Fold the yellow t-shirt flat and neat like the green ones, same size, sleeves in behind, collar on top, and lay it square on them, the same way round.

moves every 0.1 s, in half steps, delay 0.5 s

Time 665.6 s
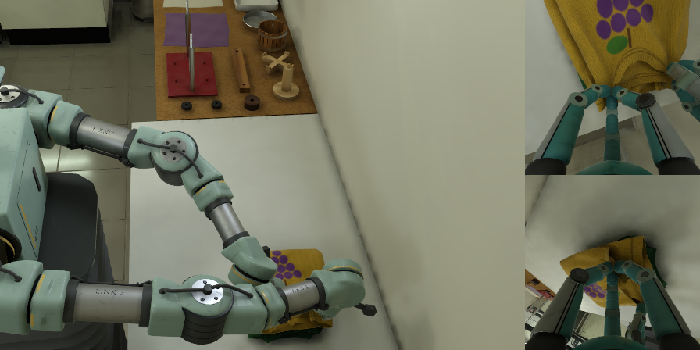C545 R552775430497591541422524442001t500493648i508506648m492505648e488707382 L524775424522595524586470541002t500508648i509494648m493495648e469698462

R493496490496500498500 L497496494494502500500
R495498488494500500500 L498496491494500500500
R495498488494502500500 L498496491494500500500
R495496488494502500500 L498498491493500498500
R493496487496500498500 L499498493
R493496490496500498500 L497498494496500498500
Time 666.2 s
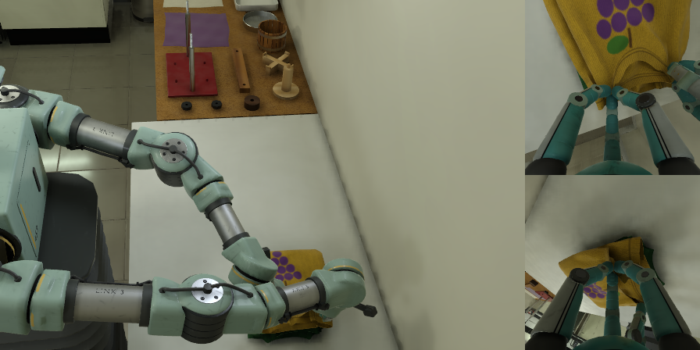C545 R553775429497592539422523442001t500493648i508506648m492505648e488707381 L524776423522595522586470541002t500508648i509494648m493495648e469699463

R492498491496500498500 L497496494
L497496497497502500500
hold
hold
hold
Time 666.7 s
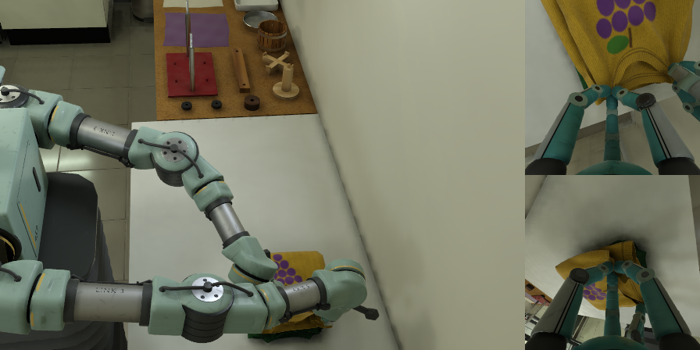C545 R553776426498593536422521441001t500493648i508506648m492505648e488706381 L525776420523596518586471542002t500508648i509494648m493495648e469699463

R492496500 L496498501
R492500497497500500500 L496500501499500499500
R492502497496500498500 L496504501
R490504495494500500500 L496506501
R492504494494500500500 L496506501497500500500
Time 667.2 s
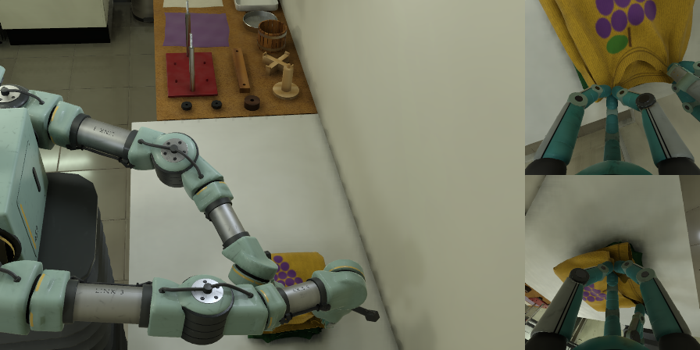C545 R553776425498594534422520441001t500493648i508506648m492505648e488706381 L525776419523596517586472542002t500508648i509494648m493495648e469699463

R492506494494500500500 L496506498
R492506494493500498500 L496506498497500500500
R492506494493500498500 L496506498497500500500
R492504494 L497506500
R492504494496500498500 L497506500
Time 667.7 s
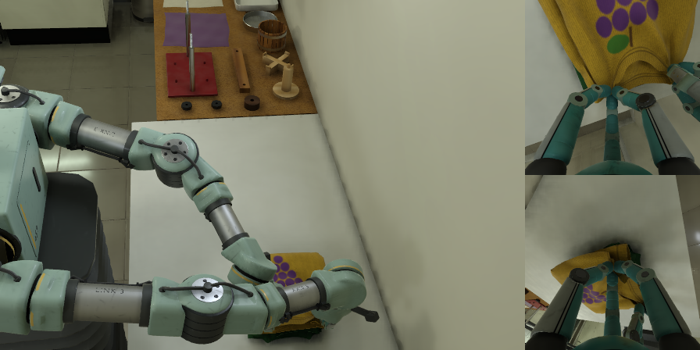C545 R553777424498595532422519440001t500493648i508506648m492505648e488706382 L525777419523596516586472542002t500508648i509494648m493496648e469700463

R492504497496500498500 L497504500499500499500
R492504497496500498500 L496502501
L496502501
hold
hold
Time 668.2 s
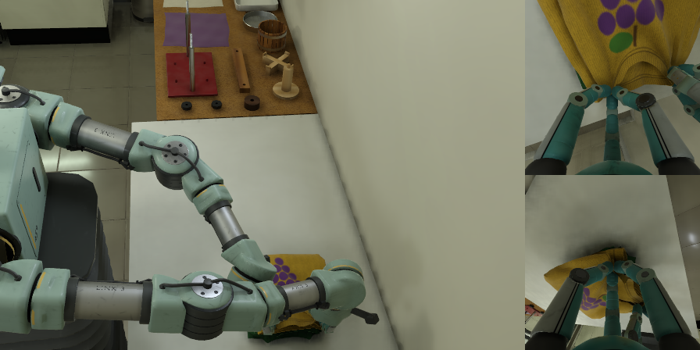C545 R554779423499596528422517440001t500493648i508506648m492505648e488707383 L525779418523596515586473542002t500508648i509495648m494496648e468702463

hold
hold
hold
L497496500497500500500
hold
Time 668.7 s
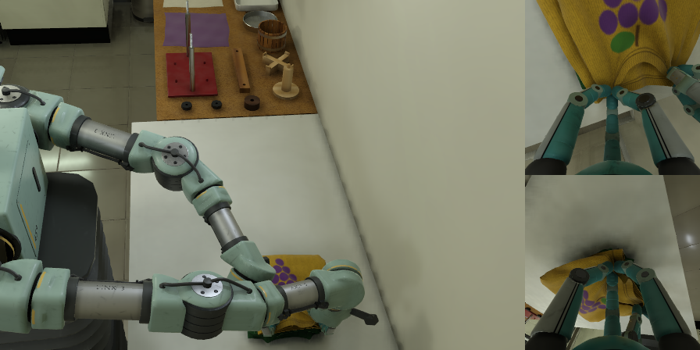C545 R554780422499596527422516439001t500493648i508506648m492505648e488708384 L525780418524596514586472543002t500508648i510495648m494496648e468702463

R492494500 L497496497494500500500
L496496496m524514482
R493494501 L496496496496502498500
L496496496496502498500
L497496497
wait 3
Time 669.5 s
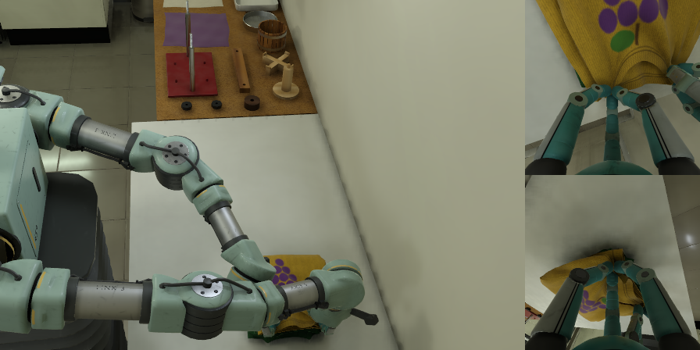C545 R554780422499596526422516439001t500493648i508506648m492505648e488707384 L525780417524596512586473543002t500508648i510495648m494496648e469702464

hold
hold
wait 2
Rt500513492i482489487m516491488 Lt500487491i482510487m517510487
Rt500498497i498498495m502499496 Lt500502497i497502495m501501495
Rt500486499i510505498m491505499 Lt500513498i508495498m489494498
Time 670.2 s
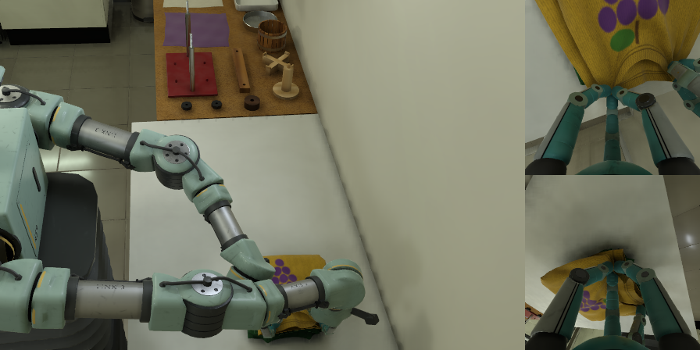C545 R554780423499596526422516439001t500493648i508506648m492505648e488708385 L525780416524596510586473543002t500508648i510495648m494496648e469702464

Rt500484500i512506499m488507500 Lt500515499i510493499m487492499
Rt500486501i512507501m488508501 Lt500513500i511493501m487492500
Rt500495500i506503501m494504501 Lt500505501i506496501m494496501
Li502499501m498499501
Rt500501500 Lt500499500
Rm501499500 Lt500499500
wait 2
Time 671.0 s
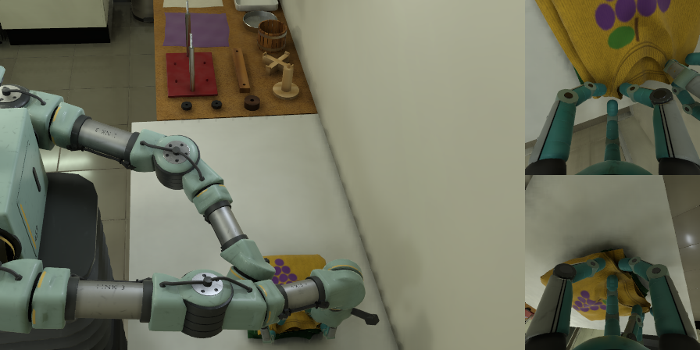C545 R554780422499596526422516439029t500477647i519511646m481511646e488708385 L525780416524596510586474543029t500523646i519489646m481489646e469703464

Ri499500500
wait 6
R492484500497500500500t500496500i504502500m496502500 L496486501t500504500i504498500m497498500
R490472498 L496474501
R492460500496500498500 L497462503
R490456498496500498500 L496456504
R489452502494500500500 L494454505497500500500
R490450504494502500500 L494452508
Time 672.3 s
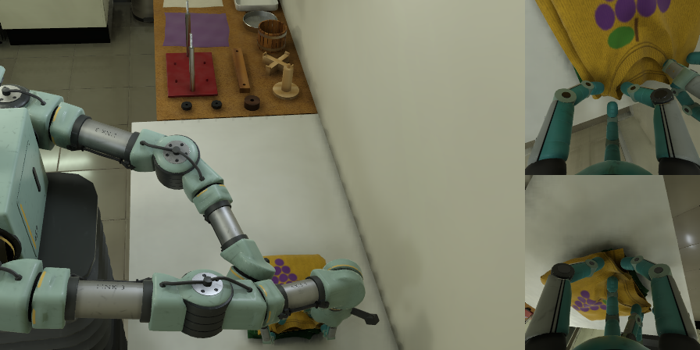C545 R554780422499597526422516439030t500477647i520512647m480511647e488707385 L525779416524596510586474543031t500523647i520488647m480488647e469702464

R488452508494500500500 L494454511
R491452511494500500500 L492454512
R490454512494500500500 L491456517497500500500
R489456515494500500500 L489456518
R487462518494500500500 L488462522
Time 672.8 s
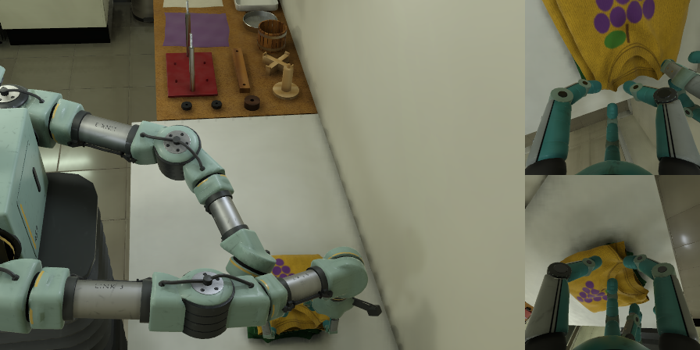C545 R553771422500597523422514439037t500474647i523513647m477513647e489701381 L524770417525596509586474543037t500527647i523487647m477487647e470696467

R488464519493500501500 L489466524e502486528
R489470521 L488472525e502494531
R489474521494500500500 L489474524497500500500e503494530
R488478519 L489478524
R488482516496500498500 L489482521
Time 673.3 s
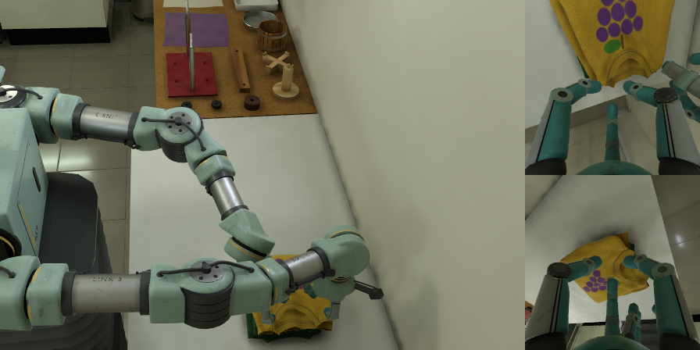C545 R553761425500598518422512438037t500474647i523514647m477513647e489694383 L523761420525597508586474544038t500527647i523487647m477486647e471689473

R490488509
L494494505
hold
hold
hold
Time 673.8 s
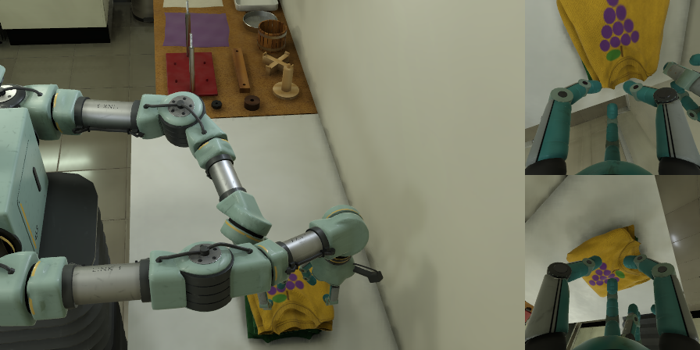C545 R552756429500599515422509438037t500474647i523514647m477513647e489691388 L521756425525597507586475544038t500527647i523487647m477486647e471686481

hold
R494498500
hold
hold
hold
R488498505t500496500i503502500m496502500 L492494512t500504500i503498500m497498500
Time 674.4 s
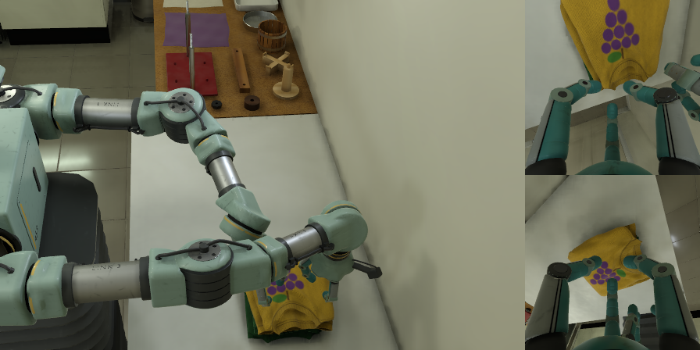C545 R552756430500599514422509438037t500474647i523514647m477513647e489690388 L521756425525597507586475544038t500527647i523487647m477486647e471685481

R484496512497500500500t500487500i511506500m489507500 L489492524497500500500t500512500i510494500m489494500
R480496516t500480500i517510500m483510500 L487490536496500501500t500520500i517490500m483490500
R478496520497500500500t500476500i522512500m478513500 L485492543494500503500t500522500i519489500m480489500
R476498522497500500500t500479500i520511500m480511500 L484492547494500503500
R476498522497500500500 L484492550494498503500m492496499
R475500523497500500500m493504499 L484492553494498503500
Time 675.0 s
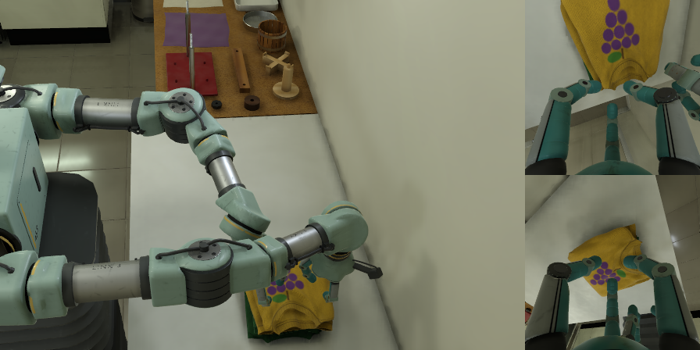C545 R552756430500599514422509438041t500471647i525514647m475514647e489690388 L521756426525597507586475544041t500529647i525486647m476486647e471685484

R474502524497500500500m496503499 L485492557493498504500
R474502524497500500500m497503500 L485494560493500504500
R476502524496500498500m499501500 L485496563493500504500
R476504524 L485496566493500504500
R476506524496500501500m501499500 L486498567493498504500
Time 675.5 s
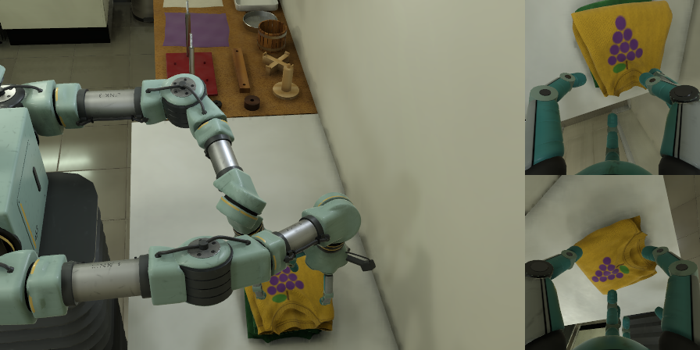C545 R548756435500599512422507438100t500441647i551529647m450528647e489689389 L518754436523597503586478545088t500551647i545474647m455474647e470684497

R476508522496500501500 L487500569493498504500
R475510520 L489502570493498504500
R477512519496500498500 L490502572493500504500
R477514519 L491504573493500504500
R478514517496500498500 L493506572493500504500
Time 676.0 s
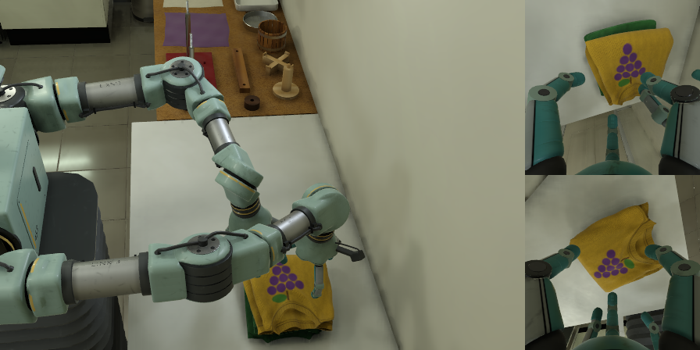C545 R543757440501600509422506438104t500441647i552530647m447530647e488689390 L515754450521598497587483547090t500553647i545474647m454474646e466685513

R480516516496500501500 L494508573491498505500
R481516515496500501500 L494508571493498504500
R482516513497500500500 L497510571493498504500
R481516512497500500500 L497512568493500504500
R484518509497500500500 L499512566493500504500
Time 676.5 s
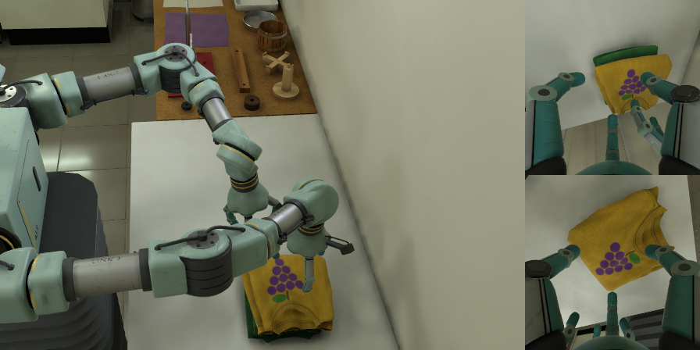C545 R539761445500600506422504438104t500441647i552530647m448530647e488690393 L513755466518598492587488548090t500553647i545474647m454474646e460687528

R486518508497500500500 L499512564494498503500
R487518507496500498500 L500512559494498503500
R486518505 L501512554
R487516504 L502510550497500503500
R489514502 L501508545497500503500
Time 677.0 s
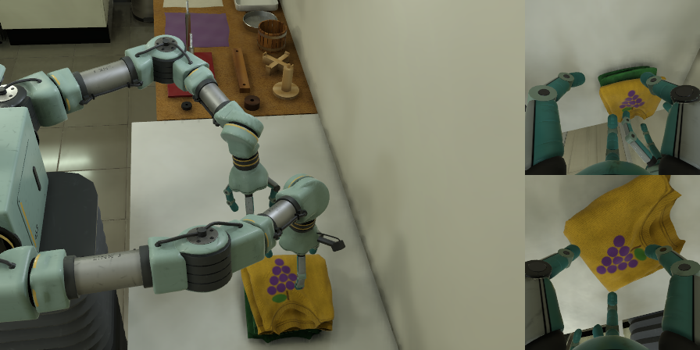C545 R536765449500600503422502437104t500441647i552530647m448530647e488692397 L512758482515598485587495550090t500553647i545474647m454474646e452691540

R490512501497500500500 L501508537497500503500
L499504523
hold
hold
L497498497
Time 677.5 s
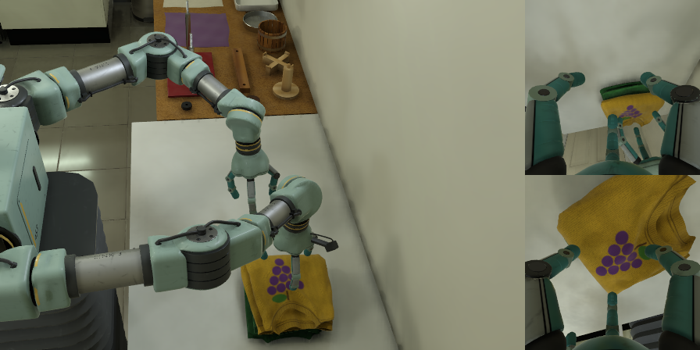C545 R534769451500600501422501437104t500441647i552530647m448530647e487694398 L513761495513597482586498550090t500553647i545474647m454474646e447693546

hold
hold
hold
R497498497 L499496496
R499498496 L500496494
